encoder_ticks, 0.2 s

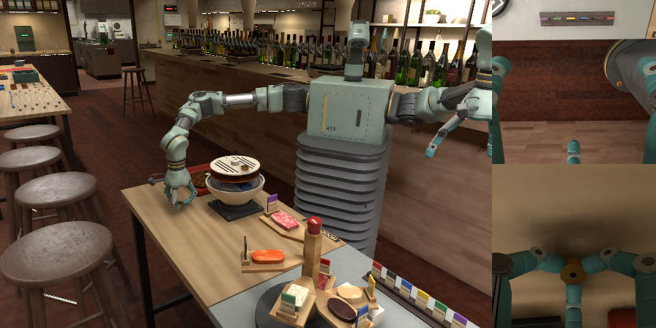R joints 82 67 -98 87 -118 88 -29, 472 -476 788, 0 1 -100, -92 -39 0, 21, tips 0 -19 131, 16 8 131, -16 9 131. L joints 127 44 -108 71 -119 135 -115, 527 363 1141, 0 0 -100, 0 -100 0, 142, tips 0 82 147, 71 -41 147, -71 -41 147. Torso joints 305. Base. Camera 1375 259 1411, -82 -43 -37, -46 89 0
2984,2814,929,3040,706,3050,1724,21,0,-19,131,16,8,131,-16,9,131,3488,2552,823,2850,693,3587,737,142,0,82,147,71,-41,147,-71,-41,147,305,0,0,2048

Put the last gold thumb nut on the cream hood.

3045,2828,930,3061,694,3124,1696,6,0,-14,128,6,4,125,-6,4,125,3488,2552,823,2851,693,3587,737,142,0,82,147,71,-41,147,-71,-41,147,305,0,0,2048
